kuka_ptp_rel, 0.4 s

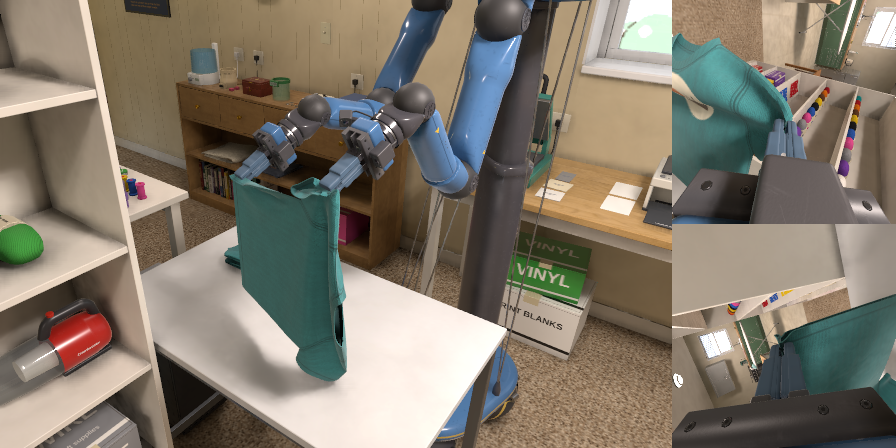R joints -44 39 67 -18 -47 -71, 662 281 390, 76 43 -48, -42 -24 -88, 4. L joints 41 15 126 10 -80 82, 522 548 473, 76 43 -48, 42 23 88, 3. Torso joints 836. Base. Camera 673 1328 823, -18 -86 -47, -98 19 2

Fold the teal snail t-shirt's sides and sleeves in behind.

R: PTP_REL {A1 0.30, A2 5.24, A3 -10.30, A4 6.14, A5 10.54, A6 -7.24}
R: GRIP(0.1)
L: PTP_REL {A1 0.51, A2 -2.60, A3 2.68, A4 -5.42, A5 4.88, A6 4.00}
L: GRIP(0.0)
